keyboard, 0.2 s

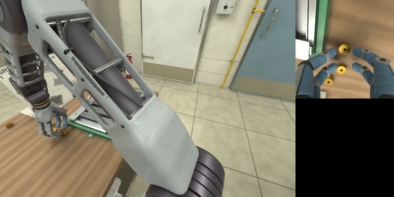R -417 500 400, 0 100 -1, -11 -1 -99, 32, tips 19 -24 146, 18 24 146, -18 24 146, -18 -24 146. Base. Camera 535, 0 62 79, 100 0 0

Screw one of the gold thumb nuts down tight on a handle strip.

> f11 x10 thumb 0 4 0 index 0 -4 0 middle 0 -3 0 ring 0 3 0
